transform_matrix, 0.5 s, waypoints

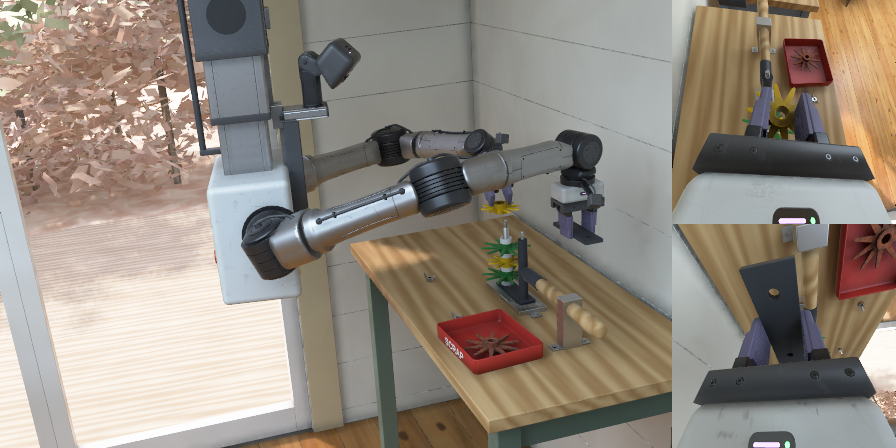R 678 -233 234, 0 0 -100, -98 -18 0, 39. L 575 -4 246, 0 -88 -47, -100 0 0, 30. Base. Camera 112 -1828 868, 4 94 -33, 99 -7 -10
right matrix: 0.177 -0.984 -0.002 0.678 -0.984 -0.177 0.003 -0.233 -0.003 0.001 -1.000 0.234; gripper: 0.039
left matrix: 0.001 -1.000 -0.001 0.575 -0.470 0.000 -0.883 -0.004 0.883 0.001 -0.470 0.246; gripper: 0.030
base: 0.000 0.000 0.000

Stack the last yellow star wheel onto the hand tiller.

right matrix: 0.179 -0.984 -0.001 0.678 -0.984 -0.179 0.004 -0.233 -0.004 0.000 -1.000 0.234; gripper: 0.029
left matrix: 0.001 -1.000 0.004 0.586 -0.470 -0.004 -0.883 0.000 0.883 -0.001 -0.470 0.235; gripper: 0.000
